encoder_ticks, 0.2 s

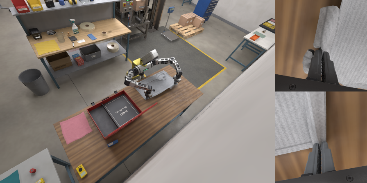R joints 125 49 -123 103 -71 79 -43, 449 -248 50, 4 0 -100, 100 -3 4, 4. L joints 122 35 -114 74 -66 91 -58, 529 233 133, 5 1 -100, -100 3 -5, 4. Torso joints 255. Base. Camera 995 -1129 1512, -39 46 -80, 63 76 13
3468,2609,650,3215,1237,2948,1561,4,3433,2446,755,2886,1293,3084,1392,4,255,0,0,2048

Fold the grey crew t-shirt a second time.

3484,2628,651,3250,1227,2946,1579,0,3483,2487,741,2971,1306,3081,1428,6,255,0,0,2048
